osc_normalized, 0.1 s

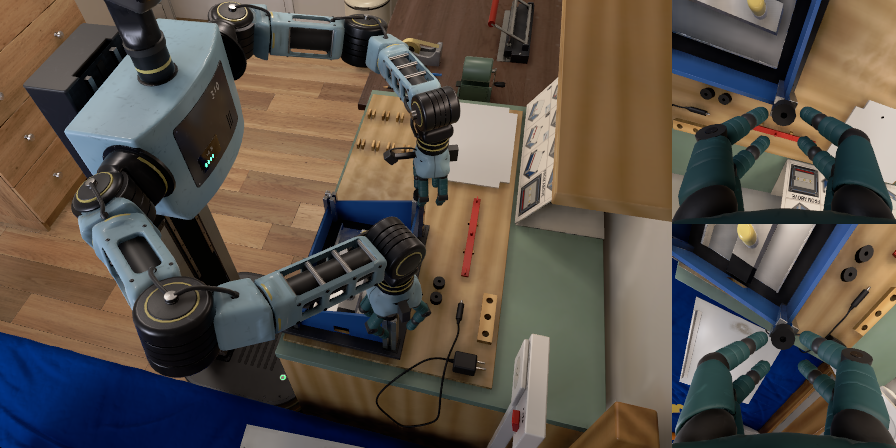R 503 -205 963, 0 0 -100, 85 53 0, 32, tips 18 -24 131, 19 24 131, -19 24 131, -19 -24 131. L 512 97 962, 0 0 -100, -31 95 0, 32, tips 19 24 131, 19 -24 131, -19 -24 131, -19 24 131. Base. Camera 588 -615 1793, -23 56 -79, 96 27 -9

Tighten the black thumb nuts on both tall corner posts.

[-0.001, -0.005, 0.003, 0.000, 0.000, 0.000, 0.43, 0.000, 0.000, 0.000, 0.000, 0.000, 0.000, 0.000, 0.000, 0.000, 0.000, 0.000, 0.000, 0.000, 0.000, 0.000, 0.000, 0.000, 0.000, 0.43, 0.000, 0.000, 0.000, 0.000, 0.000, 0.000, 0.000, 0.000, 0.000, 0.000, 0.000, 0.000, 0.000, 0.000, 0.000]
